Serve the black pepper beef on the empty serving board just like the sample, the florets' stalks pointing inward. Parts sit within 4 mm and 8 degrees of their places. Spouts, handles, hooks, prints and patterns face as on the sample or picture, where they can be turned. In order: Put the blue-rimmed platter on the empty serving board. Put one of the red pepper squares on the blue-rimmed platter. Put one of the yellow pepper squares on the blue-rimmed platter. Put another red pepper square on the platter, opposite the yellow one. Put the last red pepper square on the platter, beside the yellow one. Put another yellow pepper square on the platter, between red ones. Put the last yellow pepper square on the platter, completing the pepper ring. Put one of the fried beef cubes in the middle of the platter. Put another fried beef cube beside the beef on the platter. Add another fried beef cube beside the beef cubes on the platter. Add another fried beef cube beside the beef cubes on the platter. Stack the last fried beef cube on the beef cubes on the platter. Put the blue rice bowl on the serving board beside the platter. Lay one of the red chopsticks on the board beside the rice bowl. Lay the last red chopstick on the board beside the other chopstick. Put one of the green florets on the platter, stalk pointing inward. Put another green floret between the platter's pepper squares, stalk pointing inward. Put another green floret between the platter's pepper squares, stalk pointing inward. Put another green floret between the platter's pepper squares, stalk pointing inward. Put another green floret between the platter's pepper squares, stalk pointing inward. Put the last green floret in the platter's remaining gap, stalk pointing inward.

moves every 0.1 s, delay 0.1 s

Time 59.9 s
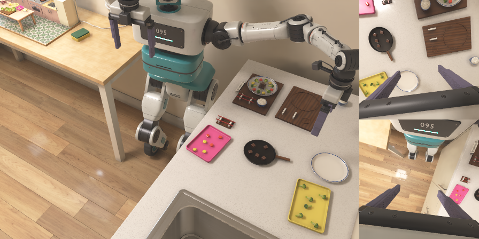C547 R460682505500600500591500459128e420631567 L624720449501600499557500582128e611670522

L493517475498492496500
L491522468498490496500
L491525464497490496500
L492525465497491496500
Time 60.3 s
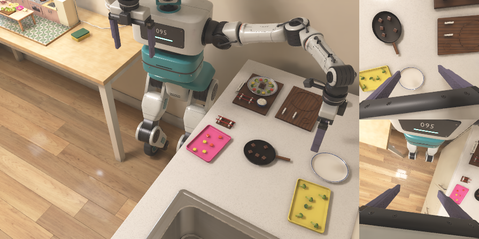C547 R460682505500600500591500459128e420631567 L620730436507600497545499589128e605669512

L495523469497492497500
L500521477498494497500
L505519485499496498500
L507515491
